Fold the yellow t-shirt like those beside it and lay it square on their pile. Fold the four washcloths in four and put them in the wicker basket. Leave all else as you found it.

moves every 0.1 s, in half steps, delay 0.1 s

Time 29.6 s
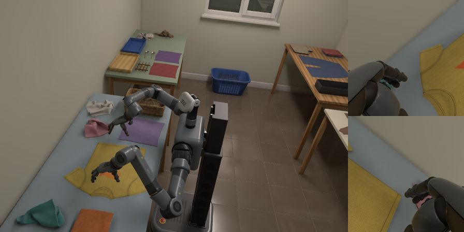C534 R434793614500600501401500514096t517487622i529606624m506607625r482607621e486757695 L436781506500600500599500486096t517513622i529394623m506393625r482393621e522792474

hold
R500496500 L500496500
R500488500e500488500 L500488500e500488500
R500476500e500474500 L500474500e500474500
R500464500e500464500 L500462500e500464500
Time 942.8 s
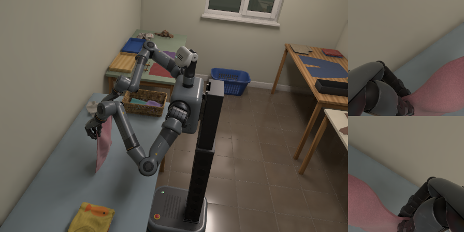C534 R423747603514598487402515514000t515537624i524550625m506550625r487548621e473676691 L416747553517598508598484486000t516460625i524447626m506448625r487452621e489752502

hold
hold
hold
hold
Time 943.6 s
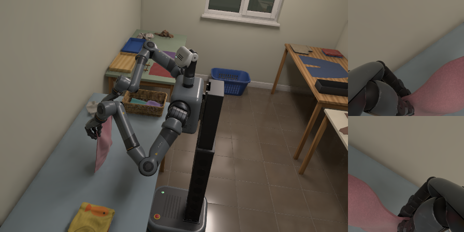C534 R423747603513598487402515514000t515537624i524550625m506550625r487548621e473676691 L416747553517598508598484486000t516460625i524447626m506448625r487452621e489752502

hold
hold
hold
hold
hold
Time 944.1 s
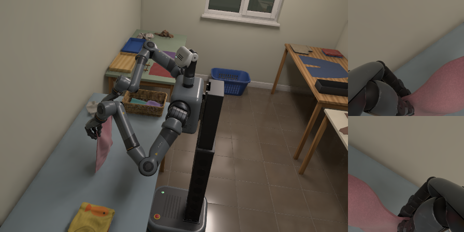C534 R423747603513598487402515514000t515537624i524550625m506550625r487548621e473676691 L416747553517598508598484486000t516460625i524447626m506448625r487452621e489752502

R516500501501500499500 L517502497e515492484
R533502501 L532504492499500499500e532484467
R542504499500500497500 L539508488e541480462
R541508500 L539512488500500497500e544482465
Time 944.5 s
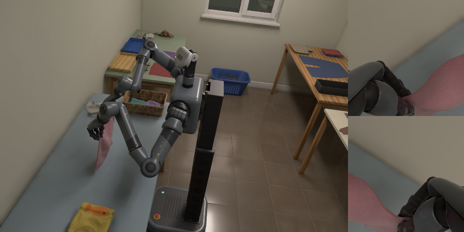C534 R429748603515598487402516514000t515537624i524550625m506550625r487548621e474676692 L421748551517598507598484486000t516460625i524447626m506448625r487452621e495749496

R528518502 L528522491e540492478
R516530504500498497500 L514534494
R506546505 L505548494
R500560506 L500558497500500497500
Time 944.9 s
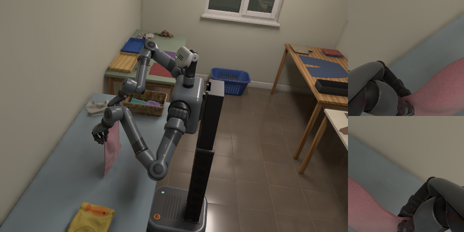C534 R433754604516598487403518514000t515537624i524550625m506550625r487548621e473678693 L425755549518598508598483486000t516460625i524447626m506448625r487452621e503749494

R490562505e487526496 L487560499
R476558505500500497500 L475556501500500497500
R458552510 L459554503500500497500
R447552513498502496500 L446552507500500497500
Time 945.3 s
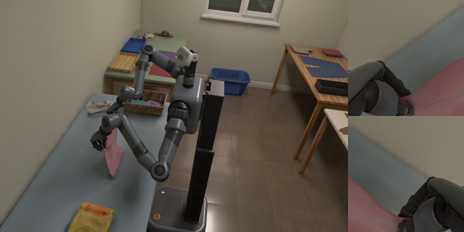C534 R428767605518598488403519514000t515537624i524550625m506550625r487548621e470685692 L420768549521598508597481486000t516460625i524447626m506448625r487452621e503751495

R442552511 L442550509500500497500e464514524
R444550510500500497500 L442548509500500497500e463520531
R445546509500500497500 L444548510500500497500e463516531
R445544509499500499500 L444546510
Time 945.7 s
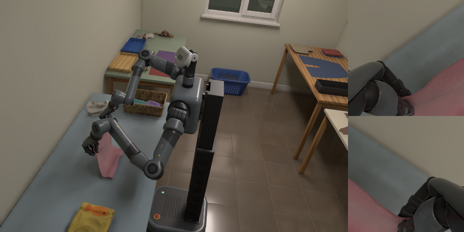C534 R416777607521597487404522514000t515537624i524550625m506550625r487548621e467692688 L408779551524597507596477486000t516460625i524447626m506448625r487452621e495754501

R444544510499500499500 L442542509499500499500
R442542511499500499500 L442538509
R442536509499500499500e489524476 L442536511500500500500
R445534509499500499500 L444534510501500499500
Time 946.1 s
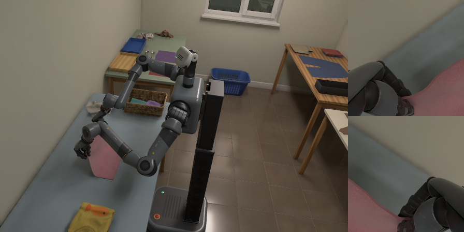C534 R404787609523596486404525514000t515537624i524550625m506550625r487548621e464699684 L396788553525596507596476486000t516460625i524447626m506448625r487452621e486755507

R445528509 L445530509
R448528509500500500500 L446526507500500500500
R451524508 L449522510
R454522508499500499500 L454520508
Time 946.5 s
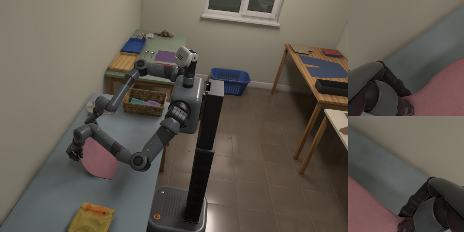C534 R392793611524596486404525513000t515537624i524550625m506550625r487548621e462706678 L384793555527596507596475485000t516460625i524447626m506448625r487452621e477754514

R458518507 L458518507499498499500
R462514505 L459514505
R466512504 L466512507
R472508504500500500500 L473510505
